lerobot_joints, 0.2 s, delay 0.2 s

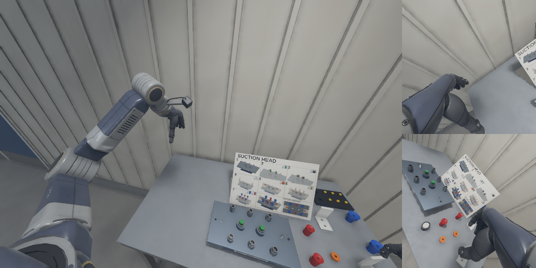R joints 100 54 -60 91 81 -91 -48, 363 -485 255, 1 2 -100, 89 45 2, 35, tips 15 12 125, 15 81 126, 6 44 74, -10 41 66, -22 39 59. L joints 44 89 -51 87 62 -98 32, 563 241 467, 0 0 -100, -100 0 0, 96, tips 15 12 123, 21 -106 124, 4 -106 125, -13 -107 122, -28 -104 102. Torso joints 735. Base. Camera 120 22 768, 82 21 -54, 25 -97 0
{"right_j1.pos": 100.0, "right_j2.pos": 54.4, "right_j3.pos": -59.6, "right_j4.pos": 91.1, "right_j5.pos": 81.2, "right_j6.pos": -90.9, "right_j7.pos": -47.6, "right_grip.pos": 37, "right_thumb_x.pos": 14.9, "right_thumb_y.pos": 12.0, "right_thumb_z.pos": 124.8, "right_index_x.pos": 14.8, "right_index_y.pos": 81.3, "right_index_z.pos": 125.7, "right_middle_x.pos": 6.1, "right_middle_y.pos": 43.7, "right_middle_z.pos": 74.1, "right_ring_x.pos": -9.7, "right_ring_y.pos": 40.7, "right_ring_z.pos": 65.7, "right_little_x.pos": -21.7, "right_little_y.pos": 39.4, "right_little_z.pos": 59.2, "left_j1.pos": 43.6, "left_j2.pos": 89.0, "left_j3.pos": -51.4, "left_j4.pos": 87.1, "left_j5.pos": 62.5, "left_j6.pos": -98.4, "left_j7.pos": 31.9, "left_grip.pos": 100, "left_thumb_x.pos": 15.1, "left_thumb_y.pos": 12.0, "left_thumb_z.pos": 123.1, "left_index_x.pos": 21.1, "left_index_y.pos": -105.7, "left_index_z.pos": 124.2, "left_middle_x.pos": 4.0, "left_middle_y.pos": -106.2, "left_middle_z.pos": 125.3, "left_ring_x.pos": -12.5, "left_ring_y.pos": -106.9, "left_ring_z.pos": 121.5, "left_little_x.pos": -28.1, "left_little_y.pos": -104.4, "left_little_z.pos": 102.2, "t1.pos": 735.0, "forward.pos": 0.0, "left.pos": 0.0, "turn_left.pos": 0.0}

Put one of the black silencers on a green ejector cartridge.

{"right_j1.pos": 99.0, "right_j2.pos": 61.6, "right_j3.pos": -55.4, "right_j4.pos": 71.8, "right_j5.pos": 83.5, "right_j6.pos": -90.9, "right_j7.pos": -58.2, "right_grip.pos": 37, "right_thumb_x.pos": 15.0, "right_thumb_y.pos": 12.1, "right_thumb_z.pos": 124.8, "right_index_x.pos": 15.6, "right_index_y.pos": 81.0, "right_index_z.pos": 125.7, "right_middle_x.pos": 6.1, "right_middle_y.pos": 43.7, "right_middle_z.pos": 74.2, "right_ring_x.pos": -9.7, "right_ring_y.pos": 40.8, "right_ring_z.pos": 65.8, "right_little_x.pos": -21.5, "right_little_y.pos": 39.4, "right_little_z.pos": 59.2, "left_j1.pos": 43.5, "left_j2.pos": 89.2, "left_j3.pos": -51.3, "left_j4.pos": 86.9, "left_j5.pos": 62.6, "left_j6.pos": -98.5, "left_j7.pos": 31.9, "left_grip.pos": 100, "left_thumb_x.pos": 15.1, "left_thumb_y.pos": 12.0, "left_thumb_z.pos": 123.1, "left_index_x.pos": 21.1, "left_index_y.pos": -105.7, "left_index_z.pos": 124.2, "left_middle_x.pos": 4.0, "left_middle_y.pos": -106.2, "left_middle_z.pos": 125.3, "left_ring_x.pos": -12.5, "left_ring_y.pos": -106.9, "left_ring_z.pos": 121.5, "left_little_x.pos": -28.1, "left_little_y.pos": -104.4, "left_little_z.pos": 102.2, "t1.pos": 733.6, "forward.pos": 0.1, "left.pos": -0.2, "turn_left.pos": 0.0}
